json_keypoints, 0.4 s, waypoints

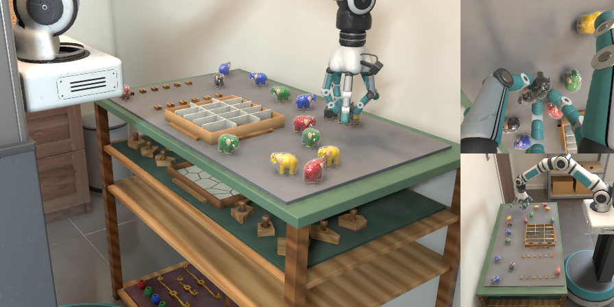R 658 -258 105, 0 0 -100, -40 92 0, 31, tips 0 -23 147, 103 -34 137, 14 19 146, -14 19 146, -104 -34 137. Base. Camera -309 -1164 522, 53 76 -38, 82 -57 0
{"arm": {"points": [658.1, -258.8, 225.1, 668.0, -281.8, 105.0, 647.7, -234.9, 105.2], "thumb": [0.0, -23.1, 147.0], "index": [103.4, -34.0, 136.6], "middle": [13.8, 19.0, 146.4], "ring": [-14.1, 19.4, 146.4], "little": [-104.1, -33.8, 136.8]}, "base": [0.0, 0.0, 0.000]}

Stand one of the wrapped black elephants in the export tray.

{"arm": {"points": [619.9, -118.3, 226.9, 624.6, -136.3, 107.0, 614.8, -101.1, 106.9], "thumb": [0.0, -19.3, 145.2], "index": [103.4, -34.1, 136.5], "middle": [12.3, 16.6, 145.4], "ring": [-12.8, 17.1, 145.4], "little": [-106.7, -35.0, 133.9]}}
